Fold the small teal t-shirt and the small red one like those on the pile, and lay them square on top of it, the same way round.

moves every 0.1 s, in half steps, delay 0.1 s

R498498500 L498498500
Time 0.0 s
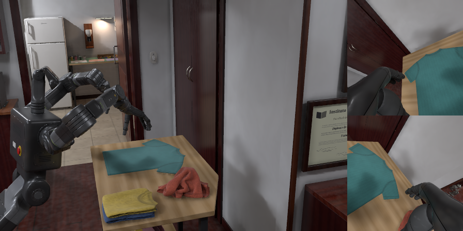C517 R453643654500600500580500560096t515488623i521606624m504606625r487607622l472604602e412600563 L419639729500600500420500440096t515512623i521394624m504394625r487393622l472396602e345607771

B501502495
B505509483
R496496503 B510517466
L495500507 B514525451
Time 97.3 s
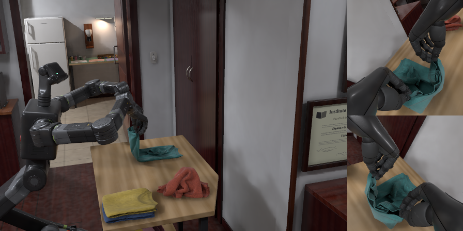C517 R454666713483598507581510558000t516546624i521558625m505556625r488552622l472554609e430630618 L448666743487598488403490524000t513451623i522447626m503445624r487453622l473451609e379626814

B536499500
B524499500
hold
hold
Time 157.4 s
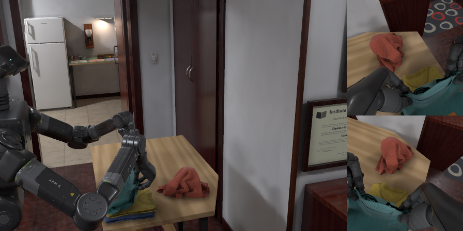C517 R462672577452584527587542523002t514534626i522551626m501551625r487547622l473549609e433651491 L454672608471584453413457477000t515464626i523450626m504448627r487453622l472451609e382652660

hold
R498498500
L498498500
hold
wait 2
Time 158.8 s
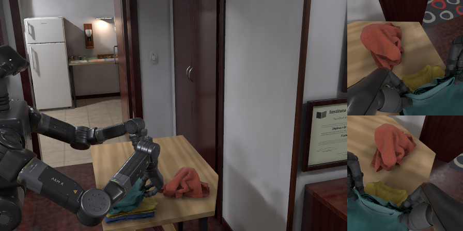C517 R468682579439576522579557521002t514534626i522551626m501551625r487547622l473549609e434651499 L460682609459576450420443479000t515464626i523450626m504448627r487453622l472451609e388651654

R512532503497500512500 L512532503499500512500
R510532503497500512500 L510534503497498512500
R508534503497500512500 L510534503497498512500
R508534503497500512500 L508532501497500512500
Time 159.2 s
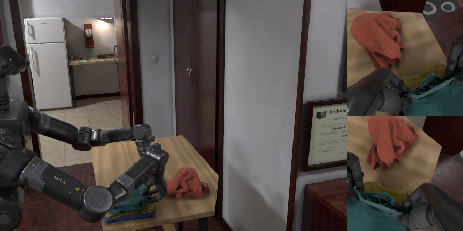C517 R470689579432571521574565520002t514534626i522551626m501551625r487547622l473549609e435651503 L462689610452571448426436480000t515464626i523450626m504448627r487453622l472451609e391651650

R506534501497500512500 L506534501499500512500t503471489i496513495m500509496
R504532500497500512500 L504534500499500512500t502473490i497512495
R502520500 L502520502499500508500
Lt504469488i499515494m501508496
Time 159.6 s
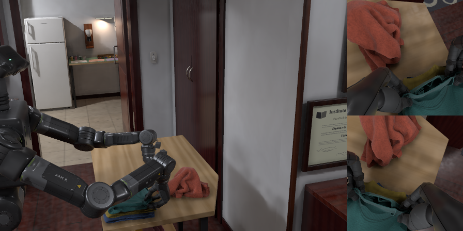C517 R471695580427566519569570519001t514534626i522551626m502550625r487547622l473549609e435650508 L464695610447566447431430482000t515464626i523450626m504450626r487453622l472451609e395649645

Lt503464485i496517493m501509495
Lt504461482i495518491m501511494
Lt504457479i494519491
Lt505454476i495521489m501513493
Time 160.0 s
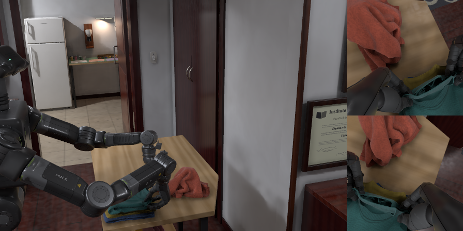C517 R472695580427566519569570518001t514534626i522551626m502550625r487547622l473549609e435650509 L463695610447566447431429482000t515464626i522451625m505450626r487453622l472451609e395649645

Rt506547475i496474487 Lt506453474i496523488m501513492
Rt505540481i497480490m503492495r500503500l499502500 Lt505460480i497517491m501509494r500497500l500497500
R498500498t502520492i499495496m502501498r500508500l499505500 L496502502t503482492i499503497m502499497r500492500l499491501
R498498500t501502498i499508500m502510500r500514500l499512501 L498498502t501501498i499491500m501490500r500489500l500486500
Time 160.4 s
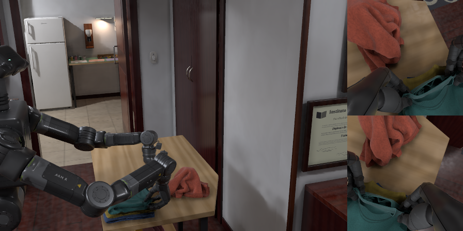C517 R472695580427566519569570518003t515534626i522552626m503551625r487550622l472551609e435650509 L463695610446566447432429482000t515463626i521449626m504449626r487450622l472448609e395649645

R498496500t500497498i499513500m501510500l500511500 L500498502t500506498i500486501m500491500r501492500l500490500
R500496500i499509499m501512501r500508500l500508500 L500496500t500507499i499489500m500488501r500492500l500494499
R500496500t500496499m500511502r500508501l501505500 L500494500m500487501r500494500l500496500
R500494500t500498500m500511502r500507501 L500494500t500502500i500500499m500487502r500493500
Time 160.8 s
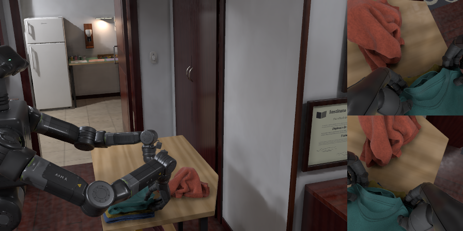C517 R472694580427566519569570518015t515531624i521563625m504558623r488560621l472563609e436650509 L464694610446566447432429482015t515469624i521436625m504442623r488440621l472437609e395649645

R500494500t500500501i500499501m500510503r500506501 L500494502m500489502r500495500
R504494500t500503500i500501500m500504502r500498501l500497500 L502494504t500499501m500490503r500499500
R508492499502500498500t501510498i500497499m500499501r500495500 L505494505500500498500m500491503
R512492499502500496500t501516495i500493498m500495499r500493500l500496500 L509492507501500494500t500499500i500501500
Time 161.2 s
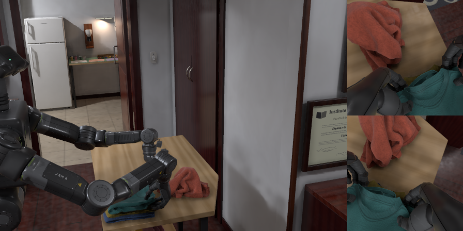C517 R473693580427566519569570519014t515534624i521563625m504563625r488562622l472562610e436649509 L465693611447566447431430481018t515469625i521437625m504434625r488436622l472435609e395648645

R514488498503500492500t501511497i500495499m500496499 L511490507501500492500r500501500
R516486498501500490500t500501500i500499500m500499500 L513486510501500492500m499499501
R517484496501500490500t500496501i500501500r500499500l500499500 L515484512503500490500m499501501
R519480496503500488500t500497501m500499500r500499500 L516480514504500486500m500506499
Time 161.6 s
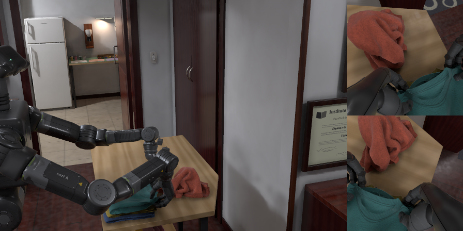C517 R477691579431570520573566519007t516538623i521561625m504560625r488558622l472559610e437648508 L468691613451570448427434481019t515468624i521438625m504431627r488437621l472435609e396647646

R521476494506500483500 L516476516504500482500m500506498
R523470493507500475500e504494468 L514470518505500476500
R520466488508502471500t499500500 L512466520508500471500
R514458484508502469500t499499500i500501501 L504460521508500469500m500501500e469506543
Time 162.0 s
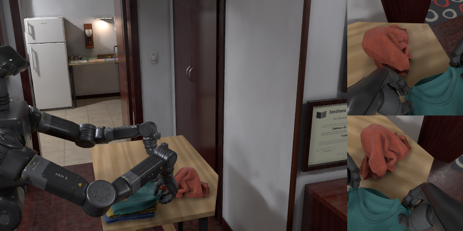C517 R482686578444579524583552522009t516536623i521561624m504560625r488557622l472559610e437647502 L472686617463579451418448478016t515468624i521438625m504437625r488437621l472435609e393647651

R507454479508500469500l500499500 L495454522508500467500
R497452473508500467500t500496501m500503501r500506500l500506500 L483452522508500467500
R488448470508500467500t500496501m500503500 L475450521508500467500
R480446465508500467500 L469446522508500467500
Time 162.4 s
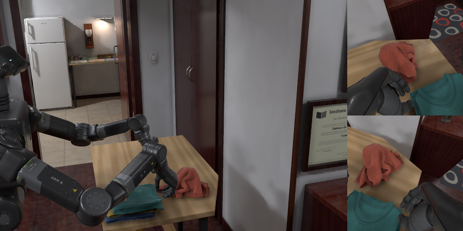C517 R483676573464589529592530524014t515533624i521562625m504562625r488561622l472563610e435648490 L470676622483589457408470475016t515468624i521438625m504438625r488437621l472435609e384649661

R478444463510500465500 L463444522508500465500
R477446461510498467500 L461446523508500465500
R476446463508498467500 L461446523506500466500
R485462476505500478500 L474464515505500478500
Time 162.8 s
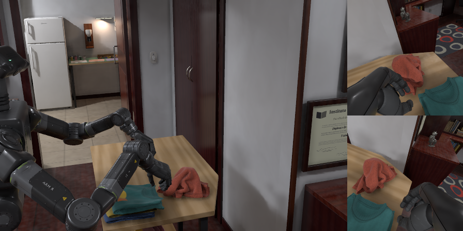C517 R480665565487593535597504526016t515532624i521562625m504562625r488563622l472565610e430648476 L464665627506593463404496474016t515468624i521438625m504438625r488437621l472435609e371651670

R493486491503500492500 L489484505
R500498498
hold
hold
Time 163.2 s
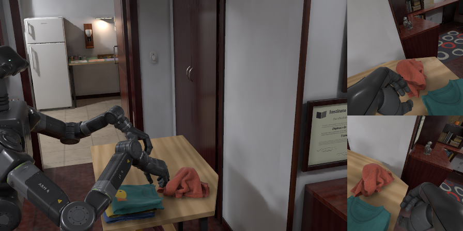C517 R480663564490593537597500526016t515532624i521562625m504562625r488563622l472565610e429648474 L463663627510593464403500474016t515468624i521438625m504438625r488437621l472435609e369651671

R466504502501500488500t500496500i500504500m500504500r500504500l500504500 L470504482503500488500t500506500i500495500m500495500r500495500l500495500
R433510502505500476500t500490500i500509500m500510500r500510500l500509500 L444510463505500476500t500511500i500489500m500489500r500489500l500489500
R415514502508500471500t500485500i500514500m500514500r500510500l500512500 L429514451508500471500t500515500i500485500m500486500r500486500l500487500
R417514504508500471500i500511500r500511500l500511500 L430514449508500471500l501490500
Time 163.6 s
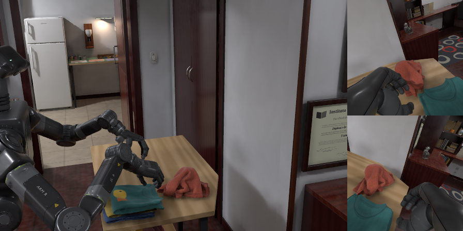C517 R470665565503592539596486525034t515523625i521571625m504572625r488571622l472573610e422653468 L454665622522592467404514474036t515478624i521428625m504428625r488427622l472425609e360656672

R421516504508500471500m500506500 L434516450508502471500t500506500
R423516505508500471500e446532477 L435518452506502470500r500498500
R423518505507500473500 L437518454505500472500
R425520505507500473500 L439520456507500473500
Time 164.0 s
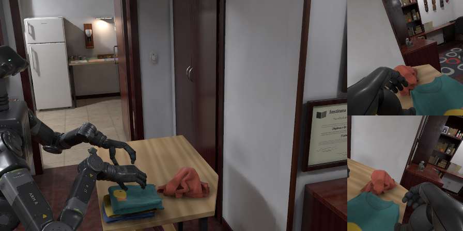C517 R454669565522587544591465524046t515516624i521577625m504578625r487578622l472580610e411660463 L442669611541587472410535476047t515484624i521422625m504423625r488422622l473420609e345665669

R429526503508500471500 L441526459508500471500e419536472
R437530500508500469500 L446530463508500469500
R441536501508500469500 L450536466508500469500
R443540501508500469500 L452540468508500469500
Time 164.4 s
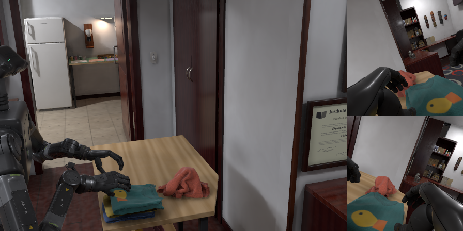C517 R441674566540577549581445521047t515516624i521577625m504578625r487578622l472580610e393668459 L431674603559577477419555478047t515484624i521422625m504423625r488422622l473420609e327672662

R446542499508500469500e415518486 L453542472508500469500
R450542500508500469500 L457540473508500469500
R458540501505500472500 L464538478507500475500e411510433
R468536502505500478500 L472538482504500480500e431504439
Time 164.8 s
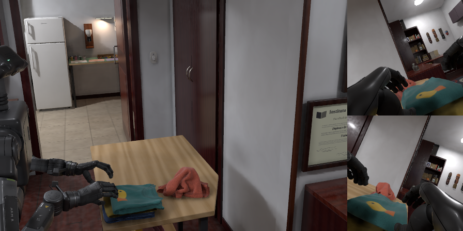C517 R430683565555564553567428517047t515516624i521577625m504578625r487578622l472580610e377671457 L422682597574564481433572482047t515484624i521422625m504423625r488422622l473420609e306676648

R478534501504498486500 L481536488504500486500e451502452
R486532502501498490500 L487536492503500490500e468500466
R492532501501500492500 L492532497503500492500
R494528501501500494500 L494528497501500492500
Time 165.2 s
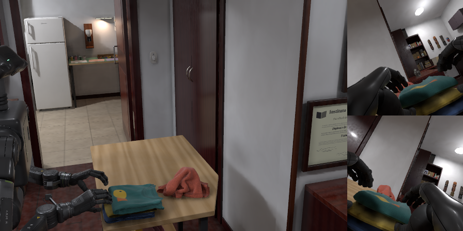C517 R426689566560558555561422516047t515516624i521577625m504578625r487578622l472580610e372672457 L418689595579559482439578484047t515484624i521422625m504423625r488422622l473420609e299676641

R496518500500500496500 L498516498
L500506500
R502500500
hold
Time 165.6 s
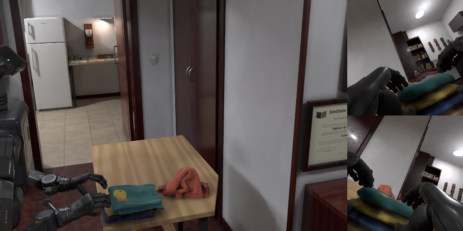C517 R425692566561557555559421516047t515516624i521577625m504578625r487578622l472580610e372672458 L418692595580557482441579484047t515484624i521422625m504423625r488422622l473420609e299676641

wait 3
R504500500 L504498502
R506500503
L504500500
hold
hold
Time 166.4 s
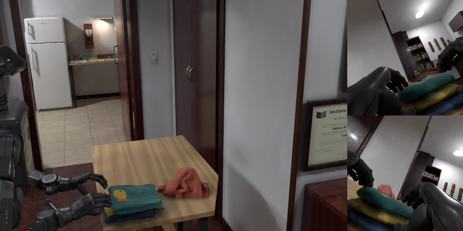C517 R426692566561557555559421516047t515516624i521577625m504578625r487578622l472580610e372673458 L418692595580557482441579484047t515484624i521422625m504423625r488422622l473420609e299676641

hold
R506494501 L508494503
R512490503 L512490503
R516488504 L516488504
R518488504 L516488504
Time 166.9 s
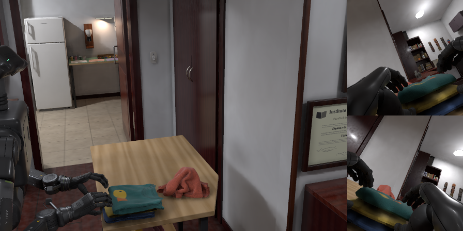C517 R427690566561557555559421516047t515516624i521577625m504578625r487578622l472580610e373673458 L419690595580557482441579484047t515484624i521422625m504423625r488422622l473420609e300677640

R516490504 L516490504
R516492504 L516492504
R517494506 L517494506
R519496506 L517496506
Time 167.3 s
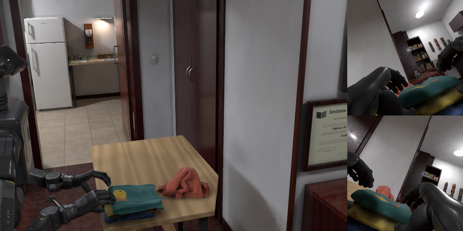C517 R430689567561557555559421516047t515516624i521577625m504578625r487578622l472580610e374673459 L422689596580557482441579484047t515484624i521422625m504423625r488422622l473420609e302678640

R520500504 L518498504
R520500504 L518500504
R520500504 L518500504
R519500506 L517500506
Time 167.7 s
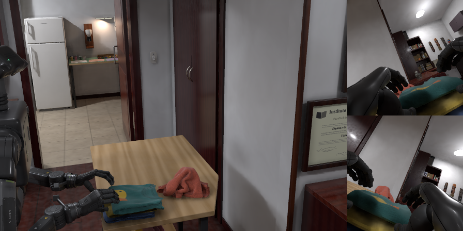C517 R434688568561557555559421516047t515516624i521577625m504578625r487578622l472580610e376674460 L426688597580557482441579484047t515484624i521422625m504423625r488422622l473420609e305679639

R519500506 L517500506
R517500506 L518500504
R520500504 L518498504
R518500504 L516500504
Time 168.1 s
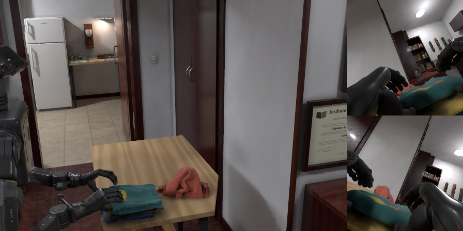C517 R438689569561557555559421516046t515516624i521577625m504578625r487578622l472580610e378674462 L429688598580557482441579484047t515484624i521422625m504423625r488422622l473420609e307680640

R512498503 L510500503
hold
hold
hold
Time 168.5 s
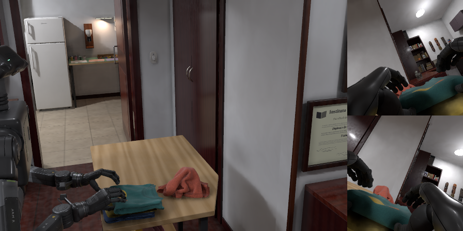C517 R440688569561557555559421516047t515516624i521577625m504578625r487578622l472580610e379675462 L431688598580557482441579484047t515484624i521422625m504423625r488422622l473420609e308680640

R502500500
hold
R502502500t500506500i500495500m500496500r500495500l500497499 Lt500494500i500505500m500505500r500505500l500504500
R500502500 L502502500
R500504500t500506500i500495500m500496500r500494500l500496500 L500504500m500505500r500505500
R500504500t500505500i500495500m500496500r500494500l500494500 L500504500t500496500i500504500m500505500r500505500l500504500
R500504500t500504500i500495500m500496500r500494500l500494500 L500504502t500496500i500504500m500505500r500505500
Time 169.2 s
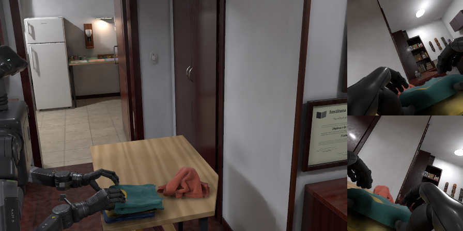C517 R440689569561557555559421516036t515522625i521572625m504573625r488572622l472576609e379675462 L430689598580557482441579484037t515479624i521427625m504428625r488427622l473424609e308680639

R500504502t500504500i500495500m500496500r500494500l500495500 L500504502i500504500m500505500r500505500l500504500
R500504502t500505500i500495500m500496500r500494500l500495500 L500504500t500496500i500504500m500505500r500505500l500504500
R500504500t500505500i500495500m500496500r500494500l500495500 L500504500t500496500i500504500m500505500r500505500l500504500
R500504500t500505500i500495500m500496500r500494500l500495500 Lt500496500i500504500m500505500r500505500l500505500
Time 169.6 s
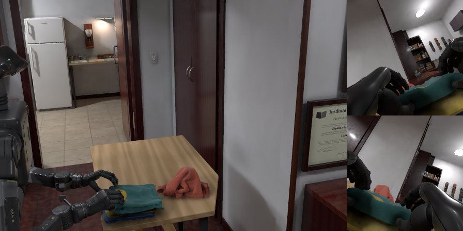C517 R439690569561557555559421516024t515527625i521565625m504568625r488564622l472568609e378675462 L430690598580557482441579484026t515475624i521432625m504435625r488434622l473429609e308680639

R500504500t500505500i500495500m500496500r500494500l500495500 L500504500t500496500i500504500m500505500r500505500l500505500
R500502500t500505500i500494500m500496500r500494500l501495500 L500504500t500496500i500504500m500505500r500505500l500505500
R500502500t500505500i500494500m500496501r500494499l501495500 L500504500t500496500i500504500m500505500r500505500l500506500
R500504500t499505500i500494500m500496501r500494499l500495500 L500504500t500496500i500504500m500505500r500505500l500506500
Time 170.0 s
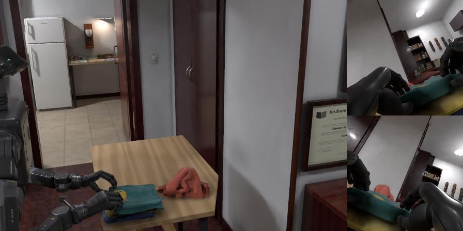C517 R439691569561557555559421516013t516533625i521559626m504563625r487557622l472562609e378675462 L430691598580557482441579484016t515470624i521437625m504441625r488440622l473435609e307680639

R500504500t499506500i500493500m500495500r500494500l500495500 L500504500t500495500i500504500m500505500r500505500l500506500
R500504502t499507499i500493499m500494499r500495500l500495500 L500504500t499495500i500504500m500506500r500505500l500506500
R500504502t500508499i500491498m500494499r500494500l500495500 L500504500t499495500i500504500m500506500r500505500l500506500
R500504500t500508499i500492498m500495500l500495500 L498504500t500494500i500505500m501507499r500505500l500506500
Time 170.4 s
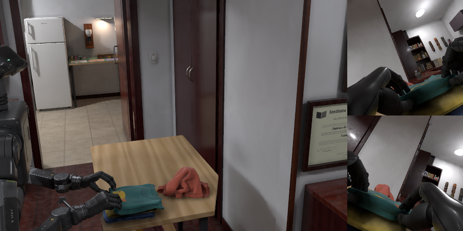C517 R438692569561557555559421516005t515536626i521554627m504557625r487551622l472556609e378675462 L430692598580557482441579484008t515466625i521441625m503445626r488446622l472443610e307680638

R500504500t500505499i500496499m500495500l500495500 Lt500492499i500505500m501508498r500505500l500506500
Ri499497499m500494500l500496500 L500502502t500496499i500506500m501504498r500505500l500505500
Rt500505498m500493499 L502502502i500507499m500503498
R502500500m500493499 Li500508498
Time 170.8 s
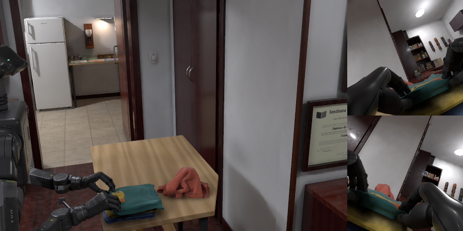C517 R438692569561557555559421516003t515534626i521552626m504553627r487548622l472550609e377675462 L429692598580557482441579484006t515467626i521445627m504447627r487452622l472450610e307680639

Rt501522493i499489496m500495497 Lt500487497m500505498
Rt503537484i498481492m500492494 Lt502471490i498513495m501509496
Rt506548475i497475488m501489492 Lt505459480i497520490m501513493
Rt506546475 Lt506455476i497524488m501515492
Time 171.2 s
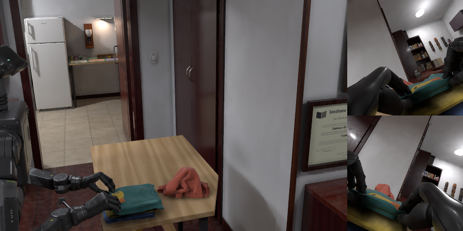C517 R438692569561557555559421516001t515536626i522551626m503552626r487548622l472549609e377675462 L429692598580557482441579484004t515465626i521446626m504447627r487453622l472451610e307680639

hold
Rm500487493
Rt505545475
R500498500 Li496525488
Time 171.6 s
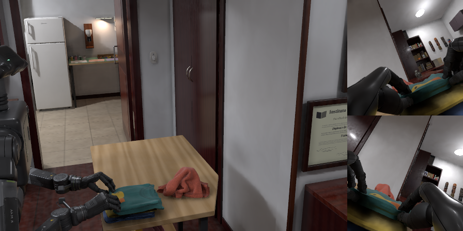C517 R438692569561557555559421516000t516537626i522552626m505552626r487548622l472549609e377675462 L429692598580557482441579484002t516464625i522446626m508447627r487453622l472451610e307680639

R498496500500500498500 L500496500502500498500
R498492502502500496500 L498492500502500496500
R496490502502500496500 L496490500500500496500
R496490502500500496500 L496490500500500496500
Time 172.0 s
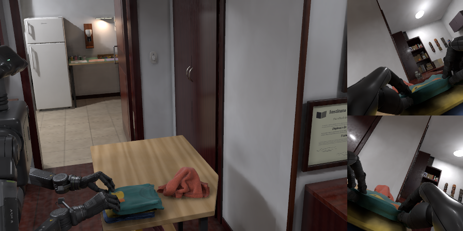C517 R437691569562555556558420515000t516537626i522552626m505552626r487548622l472549609e377675462 L429691598582555483442580485002t516464625i522447626m508447627r487453622l472451610e306680639

R496490500500500496500 L496490500500500496500
R494492499500500496500 L494492501500500496500
R492494499500500496500 L494494501500500496500
R492496499500500496500 L492496499500500496500
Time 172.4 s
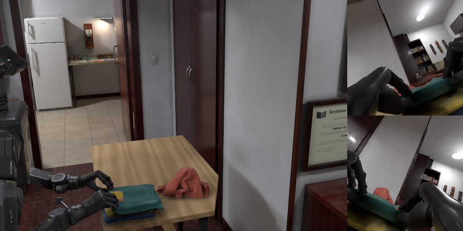C517 R436689569564553556555418515000t516537626i522552626m505552626r487547622l472549609e376675461 L427689598583553483445582485002t516464625i522446626m508447627r487453622l472451610e305679640

R492500499 L492498499
R490500499502500498500 L492500499500500498500
R490500499502500496500 L492500499500500496500
R490500499 L490500499
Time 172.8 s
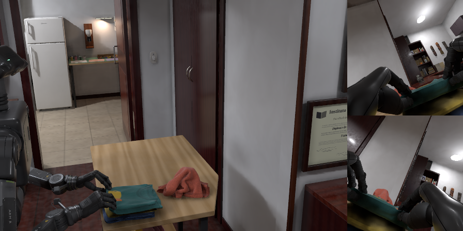C517 R434689568565551556553416514000t516537626i522552626m505552626r487547622l472549609e375674461 L425689597585551483447584485002t516464625i522446627m508447627r487453622l472451610e304678641

R490500499500500498500 L490500499502500498500
R492500499500500498500 L492502499502500498500
R492502499500500496500 L492502499500500496500
R494504499 L494504499
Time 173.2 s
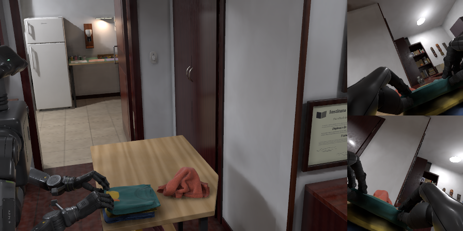C517 R431689568566549557551415514000t516537626i522552626m505552626r487547622l472549609e374674461 L423689597586549484449585486002t517464625i522446627m508447627r487453622l472451610e304677643

R494506501 L496506500
R496508502 L498508502
R498510500 L500510502
R500510500 L500508500
